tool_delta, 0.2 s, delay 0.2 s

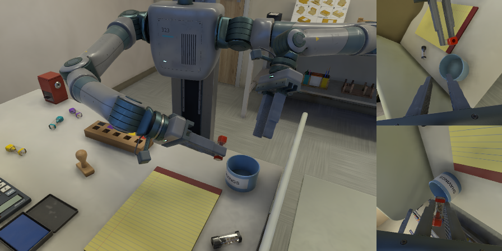R 82 425 527, 85 51 11, -46 63 62, 21. L 202 382 553, -30 75 -58, -31 50 81, 34. Base. Camera 531, 0 54 84, 100 -1 0

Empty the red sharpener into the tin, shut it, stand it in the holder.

R509450569521501523479 L509495511506504511500 B500500500
